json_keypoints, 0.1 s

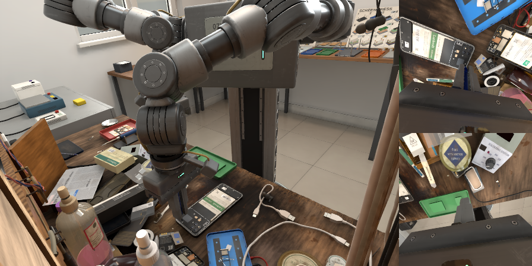R 367 -140 92, 0 0 -100, -42 -91 0, 0. L 599 -21 43, 0 0 -100, 96 -29 0, 8. Base. Camera 915 199 425, -80 -38 -47, -37 92 -11
{"right": {"points": [366.4, -139.4, 212.0, 370.8, -130.6, 92.0, 362.3, -148.7, 92.0]}, "left": {"points": [599.0, -20.9, 162.8, 612.7, -25.6, 42.8, 585.6, -17.3, 42.8]}, "base": [0.0, 0.0, 0.000]}

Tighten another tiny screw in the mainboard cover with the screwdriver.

{"right": {"points": [367.2, -139.6, 212.0, 371.5, -130.8, 91.9, 363.1, -148.9, 92.0]}, "left": {"points": [599.6, -21.0, 158.4, 606.1, -29.0, 38.4, 592.7, -13.9, 38.4]}, "base": [0.1, 0.0, 0.000]}
